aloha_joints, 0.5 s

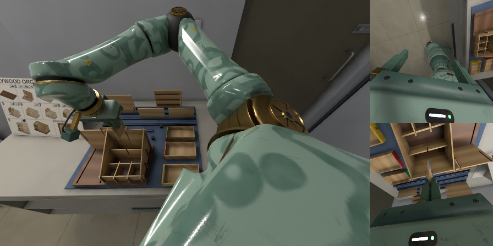R joints 121 39 -111 115 -127 111 -83, 466 -217 227, 18 -30 -94, 87 49 1, 3. L joints 142 48 -110 112 160 -113 97, 402 219 361, 0 0 -100, 0 -100 0, 110. Torso joints 325. Base. Head -62 46. Camera 109 -71 543, 33 -61 -72, -88 -48 0
[2.486, 0.834, -1.926, 1.958, 2.786, -1.981, 1.695, 1.00, 2.103, 0.672, -1.930, 1.999, -2.216, 1.936, -1.445, 0.03, 0.325, 0.000, 0.000, 0.000, -1.075, 0.800]

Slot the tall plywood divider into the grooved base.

[2.486, 0.833, -1.926, 1.957, 2.786, -1.981, 1.695, 1.00, 2.052, 0.667, -1.945, 2.002, -2.250, 1.899, -1.403, 0.00, 0.325, 0.000, 0.000, 0.000, -1.075, 0.800]
